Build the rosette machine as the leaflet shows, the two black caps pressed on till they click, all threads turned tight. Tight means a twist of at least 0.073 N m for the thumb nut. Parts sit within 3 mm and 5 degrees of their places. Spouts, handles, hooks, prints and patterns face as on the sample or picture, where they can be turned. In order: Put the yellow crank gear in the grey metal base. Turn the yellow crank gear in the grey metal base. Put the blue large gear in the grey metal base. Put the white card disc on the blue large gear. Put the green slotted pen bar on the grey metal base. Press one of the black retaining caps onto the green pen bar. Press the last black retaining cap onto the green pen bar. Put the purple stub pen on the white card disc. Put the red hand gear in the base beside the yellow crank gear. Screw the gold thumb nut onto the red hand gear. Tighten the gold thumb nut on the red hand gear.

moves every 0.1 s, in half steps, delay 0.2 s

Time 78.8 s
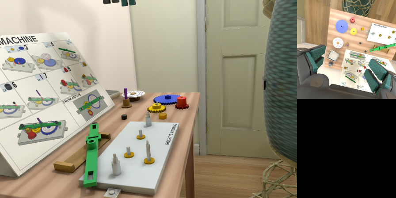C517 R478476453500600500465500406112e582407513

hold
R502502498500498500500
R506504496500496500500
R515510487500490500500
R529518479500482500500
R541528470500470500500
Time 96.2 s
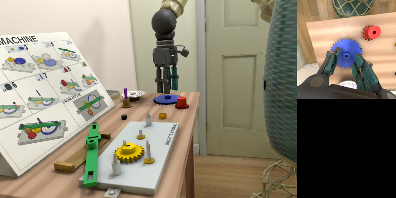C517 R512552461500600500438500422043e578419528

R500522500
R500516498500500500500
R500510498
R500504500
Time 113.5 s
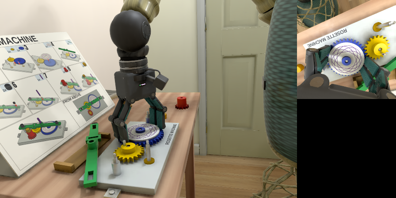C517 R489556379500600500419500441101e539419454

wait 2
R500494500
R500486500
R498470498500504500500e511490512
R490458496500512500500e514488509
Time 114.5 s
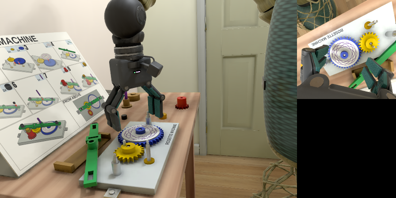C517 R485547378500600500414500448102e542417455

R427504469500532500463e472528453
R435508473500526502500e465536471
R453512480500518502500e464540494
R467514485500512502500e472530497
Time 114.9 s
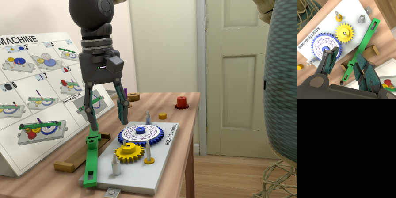C517 R470543371501600500404501471046e537421446

R482512493e486516493
R492508496500502500500
hold
R500502500
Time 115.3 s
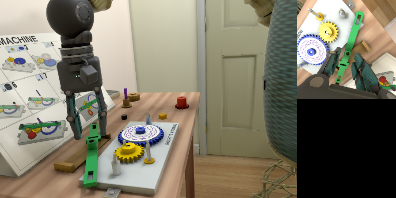C517 R462546368500600500402500481041e531428445

hold
hold
hold
R502504500
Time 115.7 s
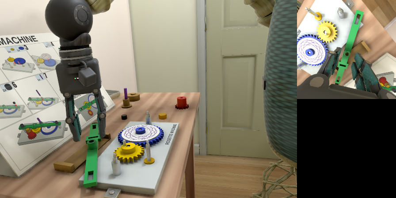C517 R462547368500600500402501481041e531428444

R502510498498500502500
R502520498
R502528500500500500500e482520509
R500530500e473530521
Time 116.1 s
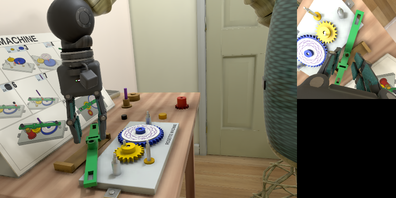C517 R462548367500600500402500481041e531428444

R498528500e479524513
R500520500e490512502
R502510498
R500504500
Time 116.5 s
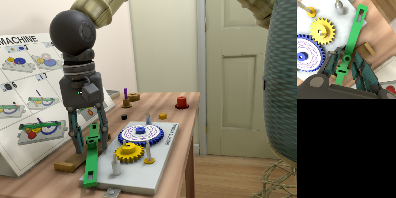C517 R462555367500600500402500481041e527433446

hold
R500500500500500500473
hold
hold
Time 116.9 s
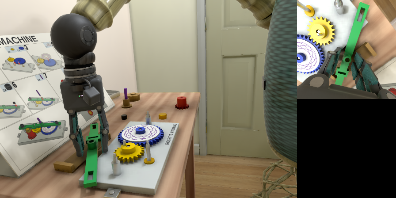C517 R462556367500600500402500481041e526434446

hold
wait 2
R500498500500500500490
hold
hold
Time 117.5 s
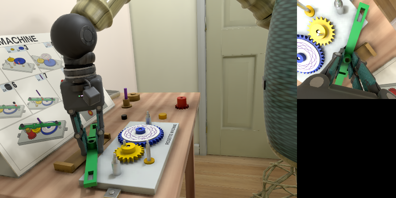C517 R462556367500600500402500481022e526434446

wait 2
R502492500
R502482500
R502462500
R506446500500498500500e517478513
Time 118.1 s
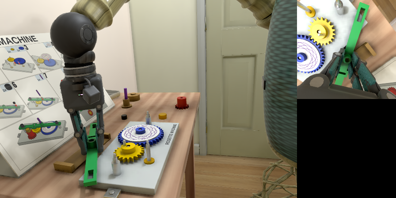C517 R462555367500600500402500481022e526434446

R516438501502490500500e521476521
R524440505502478500500
R524458503500458498500
R522478501500442498500e492506540
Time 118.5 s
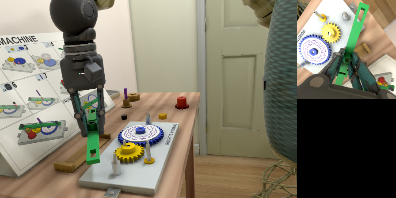C517 R464543368499600500403500476022e530429449

R520492503500436498500e486516541
R518494503500436500500e484520539
R520496501500434500500e484522537
R520498501500434498500e483524535
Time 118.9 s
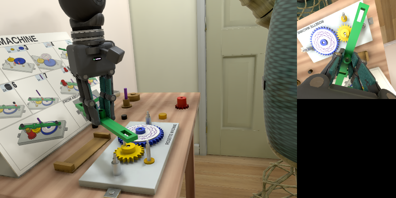C517 R469538368500600500423500437022e530429457

R518500501502434498500e483526533
R518502501500434500500e481526531
R518502501500434500500e483526531
R518502501500436498500e483528529
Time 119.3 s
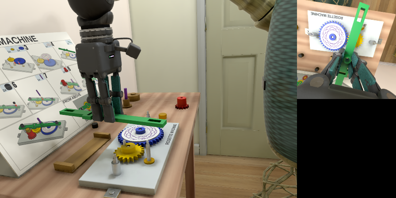C517 R473538369500600501464501407022e526434465

R518502501500436498500e483530527
R516502501500434500500e485530527
R516504501500434500500e485530525
R518504501500434498500e485530523
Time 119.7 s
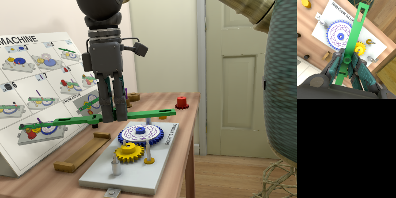C517 R477539369500600501513501401022e523440471

R518504501500434498500e485530521
R518504501500434500500e485530521
R520506501500436500500e487530519
R518506503502438500500e489528517
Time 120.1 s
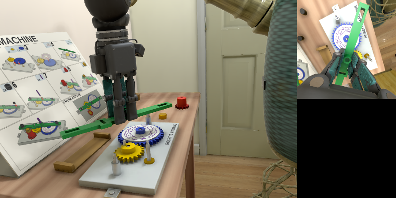C517 R481540369500600501560500420022e520447477

R516508503502444498500e489526515
R516508501500452498500e491522512
R512510499500464500500e492518508
R506508500500474500500e494514506
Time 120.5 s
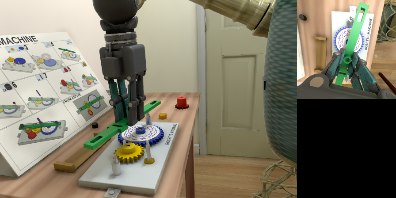C517 R485542370501600502589500455022e517453480

R504504500500484500500e496510504
R502504500500492500500
R502502500500496500500
hold
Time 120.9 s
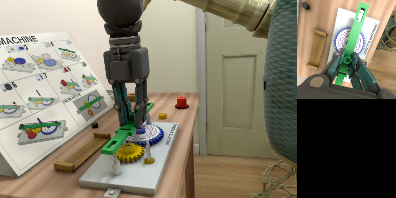C517 R486543370500600502596500471022e515456482

R500498498
hold
hold
hold
hold
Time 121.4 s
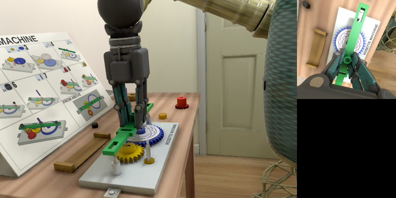C517 R486544370500600502596500473022e515457482

R500500500
R500504502500500498500
R500508502
R498510500
R500510500
R500510500
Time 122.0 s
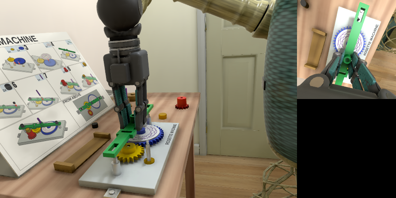C517 R486545370501600502596499473022e515457482

R500510500
R500510500
R502510500
R502510500
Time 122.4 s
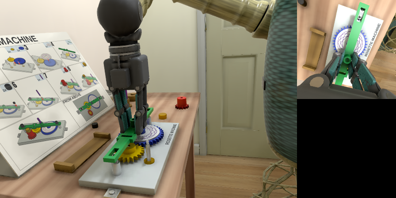C517 R486548370501600502596499473022e514458481

R500510500
R500508500
R500504500
hold
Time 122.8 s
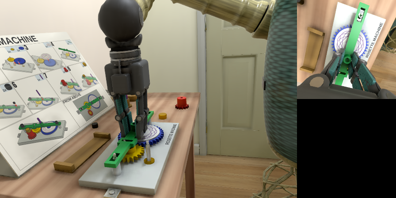C517 R486550370501600502596499473022e514459481

hold
R500500500498500500510
hold
R502500500500500500500
hold
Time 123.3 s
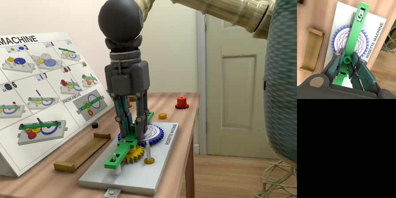C517 R486550370501600501596499473025e514459481

hold
hold
R500494500e498504504
R500484500
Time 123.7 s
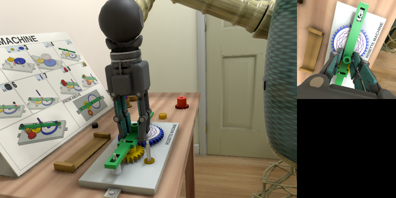C517 R486550370501600501596499473032e514459481

R498468500500498500500
R496452504500492500500
R485448519500476500500e509496526
R472452535500460500500e506512540
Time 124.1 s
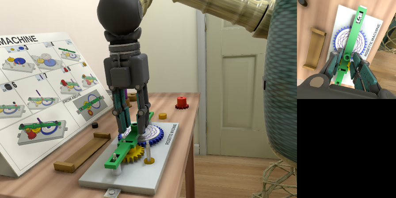C517 R486545370501600501597499474032e514458482

R458472550498450500500e502524548
R454490556498444500500e500534552
R455504560500440500500e498540550
R452512558500438500500e498542546
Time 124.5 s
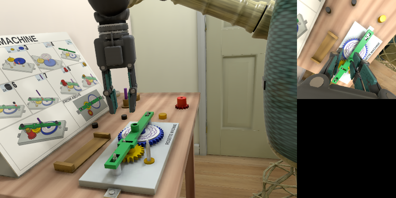C517 R479537379501600500600499506032e516459490

R454516556500438500500e500540542
R456518554500438502500e500544540
R456518554500440502500e502542540
R456522554500442502500e501538534
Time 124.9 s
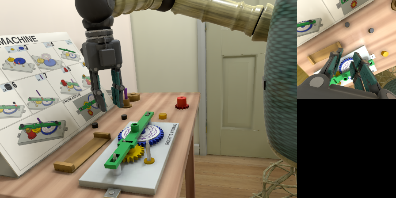C517 R469540392501600500586499551032e516469500

R460526550500448500500e503534532
R466528544500456500500e503530526
R475528531500468502500e501528518
R485526521500478502500e499524512
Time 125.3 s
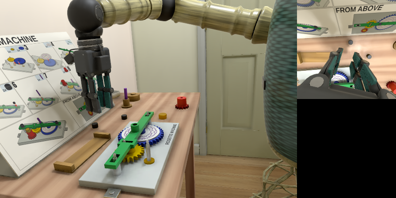C517 R460545404501600500558500581032e516478508

R492518510500488502500e498514506
R496512504502494500500
R500506500
hold
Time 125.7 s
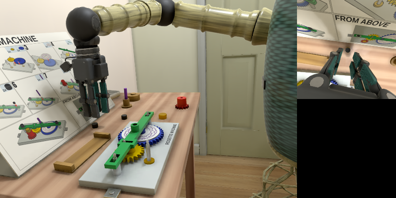C517 R457550408500600500546500589032e516483512

hold
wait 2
R500504500
R500510500
R500522500498500500500
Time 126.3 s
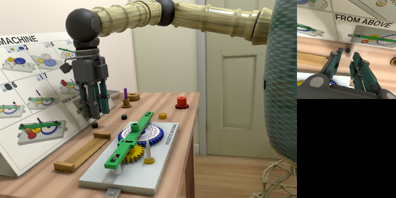C517 R457550408501600501545499589032e516483511

R502530498
R502532500e496522502
R500528498
R500520500
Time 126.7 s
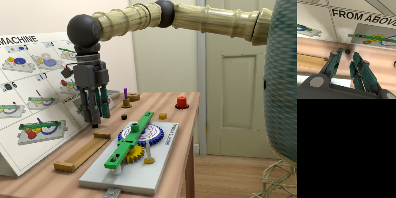C517 R457555408500600500545500589032e516485512

R500510500
hold
hold
R500500500500500502476
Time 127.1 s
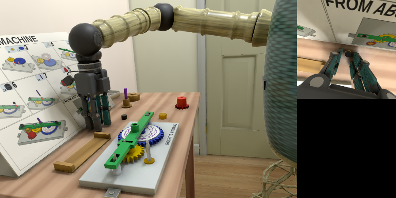C517 R457559408500600500545500589032e515488512

hold
hold
hold
hold
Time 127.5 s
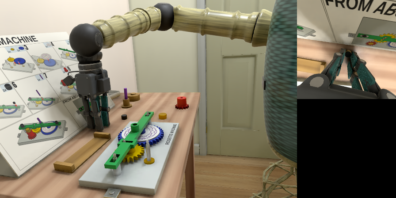C517 R457559408500600500545500589017e515487512

hold
R500492498
R502484496
R505468488e500486492
R511454474500496500500e495480480
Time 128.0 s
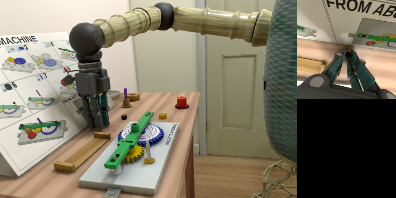C517 R457558407500600500545500589017e515487512

R522452445502494500500e488474462
R532456417502492500500e482472443
R542466396500490500500e477476429
R543474390500490498500e474482419
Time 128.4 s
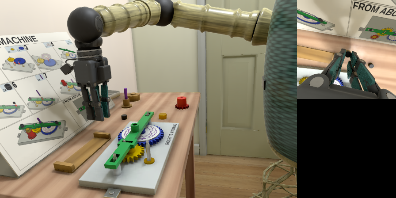C517 R460549398500600500542500591017e514483507

R545482388500488498500e474488413
R545486386498488500500e478488413
R545490388498488500500e480492411
R543492394498490500500e484492413
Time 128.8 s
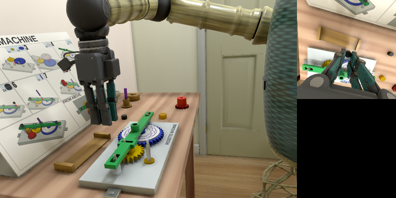C517 R470544374500600501534499594017e509478490

R538496404500492500500e486498417
R534498416500494500500e491500428
R525502437498496500500e494502444
R518504455498496500500e496502464
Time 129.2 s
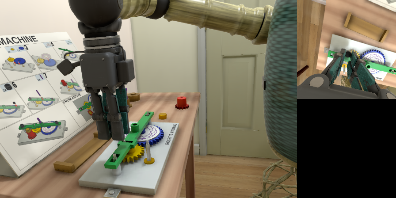C517 R479542351500600501527499596017e505476470

R511504475e497504478
R503506488
hold
hold
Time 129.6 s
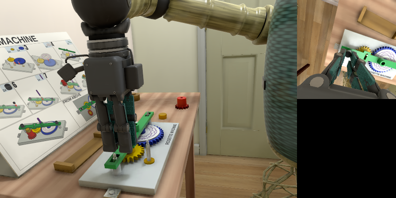C517 R482543343500600500525500597017e504477461

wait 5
R502502500
R502504500
R502506500
R500508500
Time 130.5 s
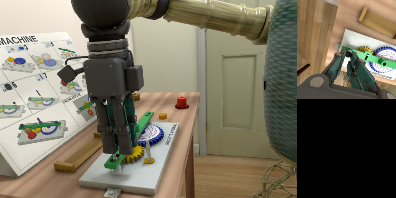C517 R482544343500600500525500597017e504477460

R500512500
R500512500
R500512500
R500510500
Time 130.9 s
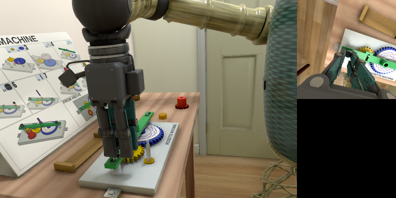C517 R482546343500600500525500597017e504478460

R502510500
hold
hold
R500512500
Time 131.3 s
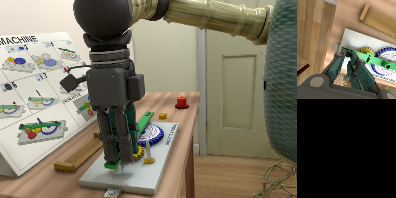C517 R482547343500600500526500597017e504478460

R500516500
hold
hold
R500520500e496516502
R500524500e494522500
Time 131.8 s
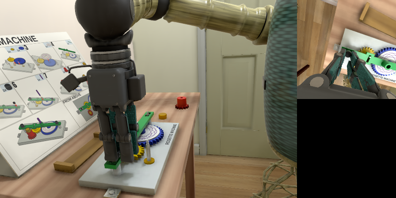C517 R482547343499600500526500597017e504478460

hold
R500524500
hold
hold
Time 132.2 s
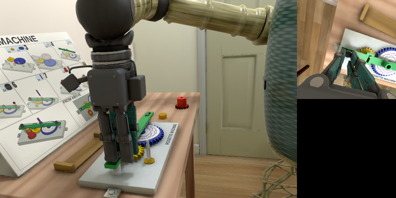C517 R482548343499600500525500597017e504478460

R500524500
R500528500
R500532500
R500534500
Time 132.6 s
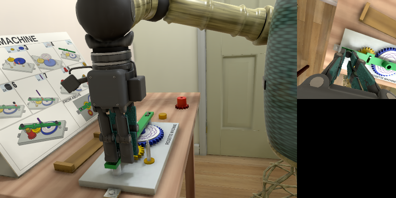C517 R482548343499600500526500597017e504479460

hold
hold
R500516500
R500502500500500496510
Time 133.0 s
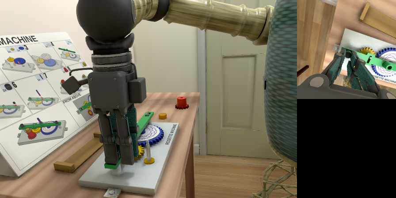C517 R482549343498600501526500597016e504478460

R502500500
R502500500
hold
hold
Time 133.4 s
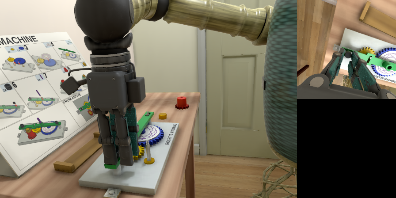C517 R482549343500600501526499597027e504478460

hold
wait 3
R500494500
R500488500e500502504
R500482500
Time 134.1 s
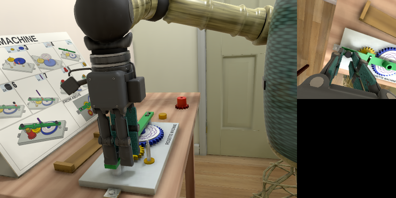C517 R483548343500600501526499597026e504478460

R500480500
R500482500
R500488500
hold
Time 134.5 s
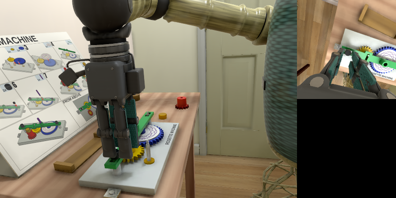C517 R483544343500600500526500597026e504477460

hold
R500500500500500500474
hold
hold
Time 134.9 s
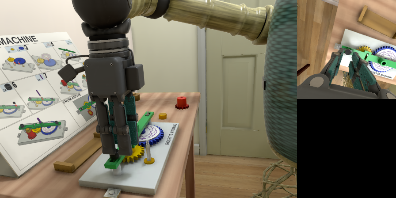C517 R483543343500600500526500597026e504476460

hold
hold
hold
R500506500
R500514500
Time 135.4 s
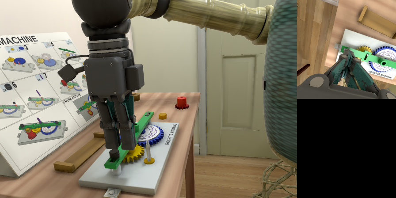C517 R482543343500600500526500597000e504476460

R500516500
R502516500
R502518500e496514502
R502524498
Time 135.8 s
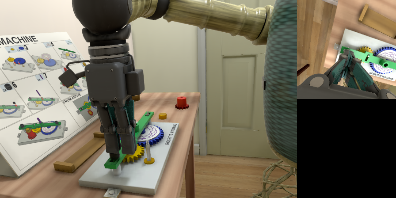C517 R482545343500600500526500597000e504477460

R500530500
R500536500
R500538500
hold
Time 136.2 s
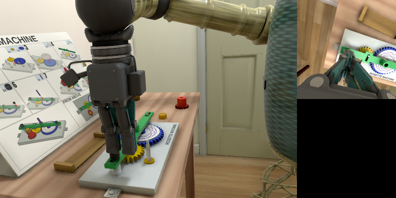C517 R483546343498600500526500597000e504477460

hold
R500520500
R500506500e498508502
R500496500e498506502
R502488500500500498520e500500502
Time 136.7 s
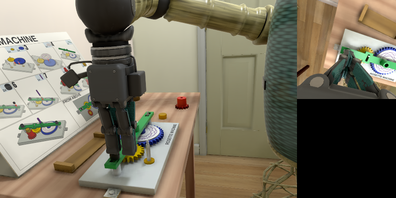C517 R482546343499600500526500597000e504477460

R502488500
hold
hold
hold
